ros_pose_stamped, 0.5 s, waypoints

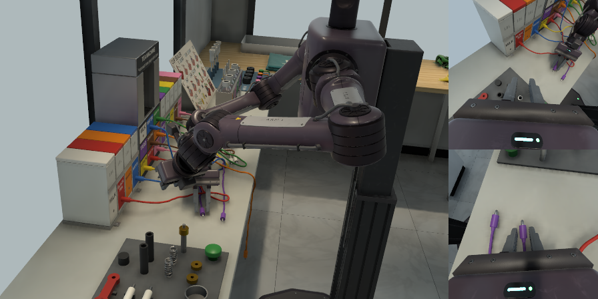R 402 52 787, -15 55 -82, 97 26 0, 24. L 442 301 1015, 43 -52 -74, -76 -64 1, 24. Base. Camera 181 1315 1620, 11 -89 -44, -99 -15 5
right_pose: {position: {x: 0.4019, y: 0.0515, z: 0.7874}, orientation: {x: -0.580, y: -0.758, z: -0.182, w: 0.238}}
right_gripper: {position: 0.0243}
left_pose: {position: {x: 0.4417, y: 0.3011, z: 1.0146}, orientation: {x: 0.847, y: -0.393, z: 0.325, w: 0.154}}
left_gripper: {position: 0.0242}
base: {forward: 0.0000, left: 0.0000, turn_left: 0.000}

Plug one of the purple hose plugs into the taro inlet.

right_pose: {position: {x: 0.4017, y: 0.0513, z: 0.7839}, orientation: {x: -0.580, y: -0.757, z: -0.183, w: 0.238}}
right_gripper: {position: 0.0004}
left_pose: {position: {x: 0.4422, y: 0.3015, z: 1.0147}, orientation: {x: 0.847, y: -0.393, z: 0.325, w: 0.154}}
base: {forward: 0.0000, left: 0.0007, turn_left: 0.000}
